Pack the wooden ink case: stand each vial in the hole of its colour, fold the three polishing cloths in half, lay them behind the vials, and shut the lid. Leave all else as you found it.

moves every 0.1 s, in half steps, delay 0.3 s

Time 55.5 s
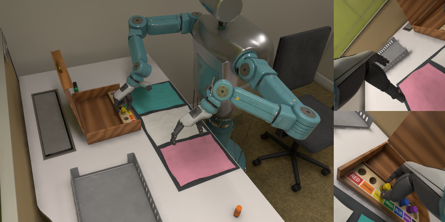C541 R458724510500600501410501457020t515522624i515571625m507543569e470656591 L528688434500600500591500542096t515512623i521394624m504394625e619656423

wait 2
R500484500
R499466502
R499450504
R494446507
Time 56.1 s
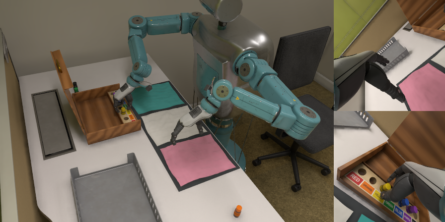C541 R458724510500600501410501457021t515522624i516572625m506543574e470656591 L528688434500600500591500542096t515512623i521394624m504394625e619656423

R471450519500502500500
R452464536m500501501
R436482547500504500500
R430494552498504499500
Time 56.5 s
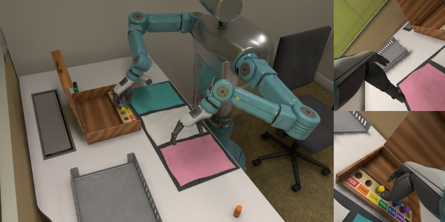C541 R457715511500600501410500457021t515522624i516572625m506543574e470651593 L528688434500600500591500542096t515512623i521394624m504394625e619656423

R426500553500504500500
R426500553500504500500
R428500551500504500500
R428500551500504500500
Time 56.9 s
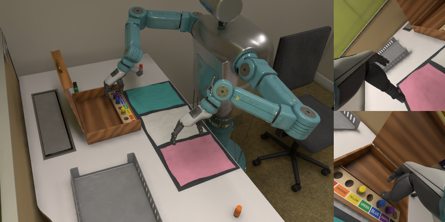C541 R443710521500600500409500460021t515522624i516572625m506544574e469649605 L528688434500600500591500542096t515512623i521394624m504394625e619656423

R428500553500506500500
R428500553
R428500553499504502500
R428500553499504502500
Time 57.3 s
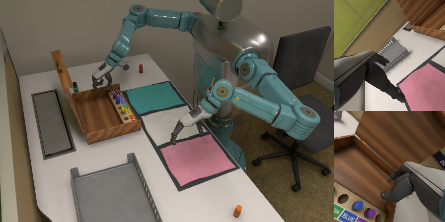C541 R429710531501600500408501462021t515521624i516572625m506544574e469649611 L528688434500600500591500542096t515512623i521394624m504394625e619656423

R428502551500504500500
R428502551500504500500
R428500551499504502500
R430498552499506502500
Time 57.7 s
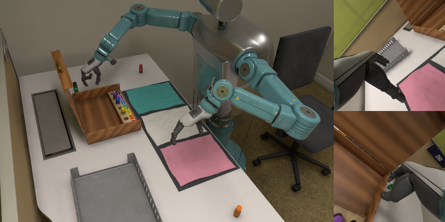C541 R414710542500600500406500465021t515521624i516572625m506544574e470650616 L528688434500600500591500542096t515512623i521394624m504394625e619656423

R436500547
R441504543500504500500
R452516536
R463526524499502502500
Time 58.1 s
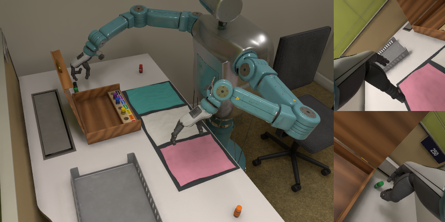C541 R399710554500600500405500468021t515521624i516572625m506544574e470652616 L528688434500600500591500542096t515512623i521394624m504394625e619656423

R479534513
R493534504
R500528500
R500522500
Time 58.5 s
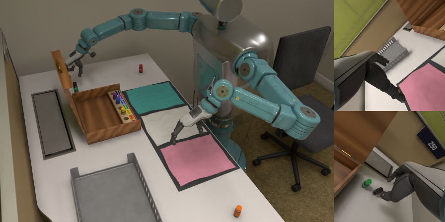C541 R388713561501600500405500470021t515521624i516572625m506544574e469656612 L528688434500600500591500542096t515512623i521394624m504394625e619656423

hold
R500504500
hold
hold
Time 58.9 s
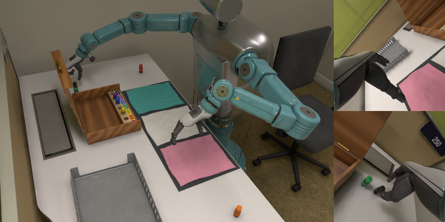C541 R387719562500600500405500470021t515521624i516572625m506544574e469659610 L528688434500600500591500542096t515512623i521394624m504394625e619656423

R500508500t501501500i500499500
R500516500t501505499i500494499m500500499
R500522500t501501500i500499500m500499500
R500522500t500505499i500495499m500500499
R500520500t500499501i500501501m500500501
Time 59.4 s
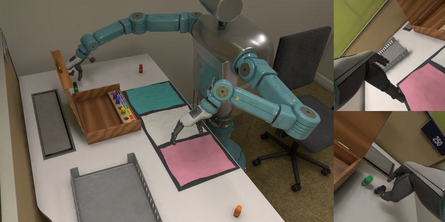C541 R387721562500600500405500470021t515522624i516572625m506544574e469660610 L528688434500600500591500542096t515512623i521394624m504394625e619656423

R500516500t500501500i500498500m500501500
R500510500t500506499i500493498m500500498
Rt500499500i500501500m500500501
Ri499503501m500500501
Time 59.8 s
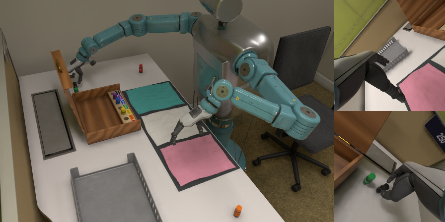C541 R387725562500600500405500470016t516525624i516568625m506543574e469662609 L528688434500600500591500542096t515512623i521394624m504394625e619656423

hold
Rt500501501i500498500
Rt500504501i500494500
Rt500505500i500494500
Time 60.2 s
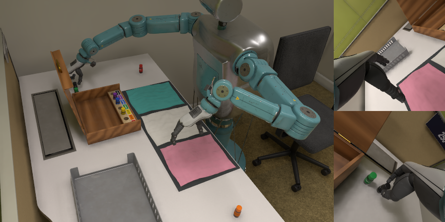C541 R387726562500600500405500470015t515525624i515568625m506543574e470662609 L528688434500600500591500542096t515512623i521394624m504394625e619656423

Rt500506500i500494500
Rt500505500i501494500
Rt500504500i501494500
Rt500502499i500497499
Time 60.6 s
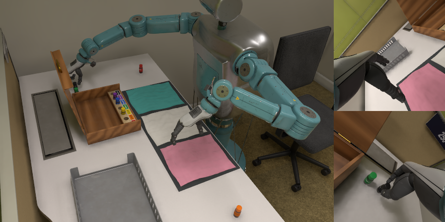C541 R387726562500600500405500470012t515527625i515565626m506544574e470662609 L528688434500600500591500542096t515512623i521394624m504394625e619656423

Rt500506498i500493498m500500498
R500502500t500510497i501491497m500500497
Rt501510497m500500497
Rt501511497i502490497m500500497
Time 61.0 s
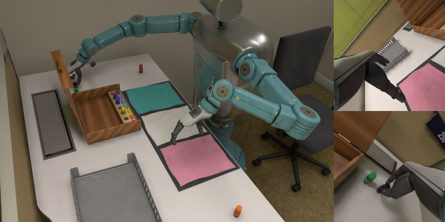C541 R387726562500600500405500470007t515530625i516561626m506544574e470662609 L528688434500600500591500542096t515512623i521394624m504394625e619656423

Rm500500497
Rt501510498m500500497
R500498500t501512497i501488496m500500497
R500486500t502514496i502486495m500500497
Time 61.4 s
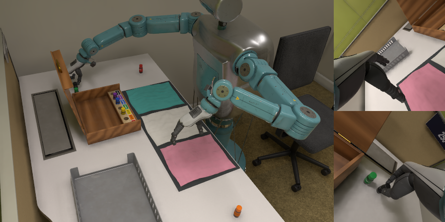C541 R387726562500600500405500470006t515531624i516560626m506544571e470662609 L528688434500600500591500542096t515512623i521394624m504394625e619656423

R500470500m500500497
R500454500m500500497
R501442498t501514496m500500497
R507430498
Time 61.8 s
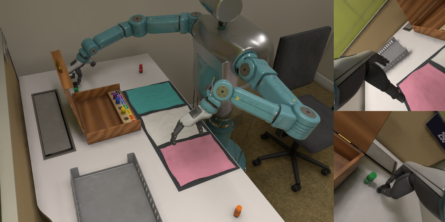C541 R387725562500600500405500470006t515531624i515560626m506544567e470662609 L528688434500600500591500542096t515512623i521394624m504394625e619656423

R516426496501500498500
R538438491501498498500e504456535
R561458485500496500500
R577478479500494500500
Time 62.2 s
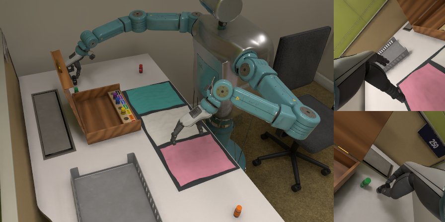C541 R388713562500600500405500470006t516531624i516560626m507544564e469656612 L528688434500600500591500542096t515512623i521394624m504394625e619656423

R582492479501494498500
R584500477501494498500
R584502477501492498500
R584500477501492498500
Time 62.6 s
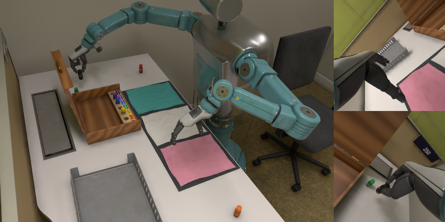C541 R399703559499600500405499468006t515531624i516560626m507544563e471648621 L528688434500600500591500542096t515512623i521394624m504394625e619656423

R584500479501494498500
R584500479500494500500
R582502479500494500500
R573510480501494498500
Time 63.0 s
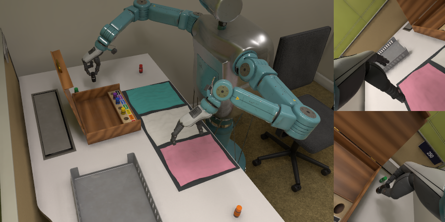C541 R417703554500600500407500463006t515531624i516560626m507544563e473647628 L528688434500600500591500542096t515512623i521394624m504394625e619656423

R560520482501494498500
R538536491
R520546496
R507544498
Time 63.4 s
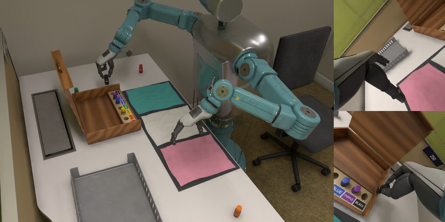C541 R434704550500600500409500459006t515531624i516560626m507544563e474647631 L528688434500600500591500542096t515512623i521394624m504394625e619656423

R502538499
R500528500e499506498
R500522500
R498510499
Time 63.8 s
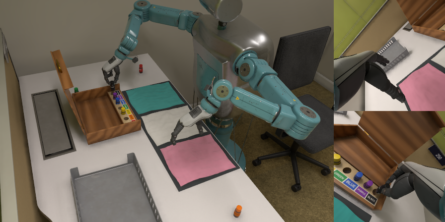C541 R440713548500600501409500458006t515531624i516560626m507544563e473651630 L528688434500600500591500542096t515512623i521394624m504394625e619656423

hold
hold
hold
R499502502
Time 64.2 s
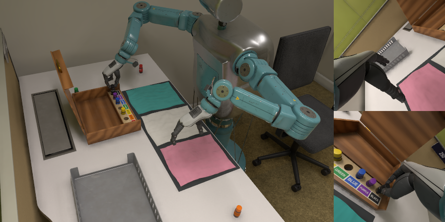C541 R440717548500600501409500458006t515531624i516560626m507544563e473652629 L528688434500600500591500542096t515512623i521394624m504394625e619656423

R499504502t503514496m500501499
R497508503
R498508501
R499508502
R500508500
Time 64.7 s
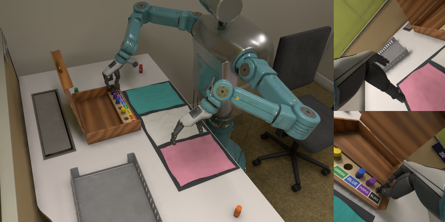C541 R439718548500600501409500458006t516531625i516560626m507545563e473652629 L528688434500600500591500542096t515512623i521394624m504394625e619656423

R500510500
R501510498
R500508500
R500508500
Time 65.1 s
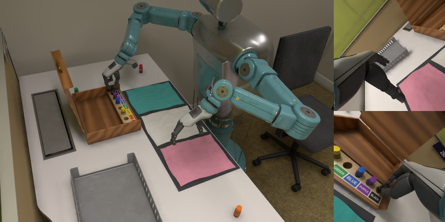C541 R439720549500600501409500458007t517531625i516560626m507545563e473653630 L528688434500600500591500542096t515512623i521394624m504394625e619656423

R500508500t501515496
R500510500
R500510500
R500510500
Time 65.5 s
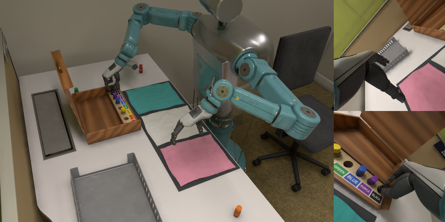C541 R439722549500600501409500458007t517531625i516560626m507545563e473654629 L528688434500600500591500542096t515512623i521394624m504394625e619656423

R500508500
R500508500
R500500500
hold
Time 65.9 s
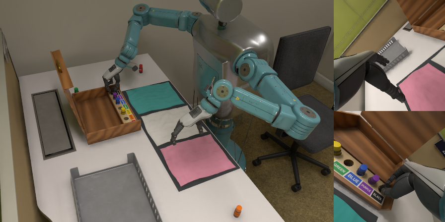C541 R439724549500600501409500458006t517531625i516560626m507545563e473655629 L528688434500600500591500542096t515512623i521394624m504394625e619656423

Rt500514496
hold
hold
hold
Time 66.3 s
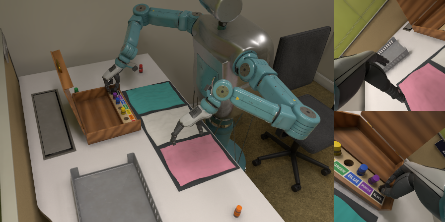C541 R439724549500600501409500458006t517531625i516560626m507545563e473655629 L528689434500600500591500542096t515512623i521394624m504394625e619656423

Rt500511497i501490497
Rt500504499i500496499
Rt500499500i500501500
Rt500499500
Rt500498500i500502500
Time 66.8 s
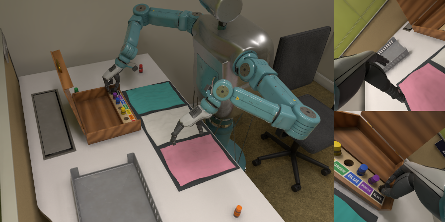C541 R439723549500600501409500458007t516531625i516560626m507545563e473655629 L528688434500600500591500542096t515512623i521394624m504394625e619656423

Rt500498500i500502500
Rt500495500i500506500m500500501
Rt500491500i500510500m500499505
Rt500494500m500499504
Rm500498508
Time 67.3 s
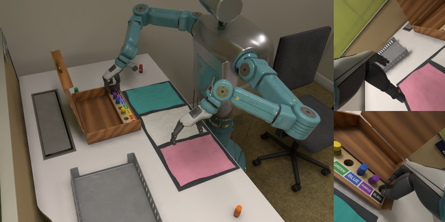C541 R439724549500600501409500458011t516528625i516563626m507545563e473655629 L528688434500600500591500542096t515512623i521394624m504394625e619656423

Rm500499507
Rt499500500
Rm500501503
hold
